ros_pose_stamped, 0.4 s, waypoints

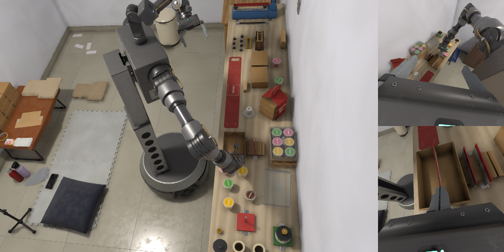R 294 -526 878, 35 61 -71, 87 -50 0, 2. L 311 -98 1378, -3 -87 -50, -99 10 -11, 110. Camera -107 -1326 2461, 13 57 -81, 91 -39 -13
right_pose: {position: {x: 0.2942, y: -0.5264, z: 0.8776}, orientation: {x: -0.800, y: -0.462, z: -0.331, w: 0.192}}
right_gripper: {position: 0.0015}
left_pose: {position: {x: 0.3112, y: -0.0976, z: 1.3784}, orientation: {x: 0.559, y: -0.660, z: 0.372, w: 0.337}}
left_gripper: {position: 0.1100}

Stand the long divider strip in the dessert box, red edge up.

right_pose: {position: {x: 0.2942, y: -0.5268, z: 0.8741}, orientation: {x: -0.801, y: -0.461, z: -0.331, w: 0.193}}
right_gripper: {position: 0.0000}
left_pose: {position: {x: 0.3108, y: -0.0977, z: 1.3783}, orientation: {x: 0.559, y: -0.660, z: 0.372, w: 0.337}}
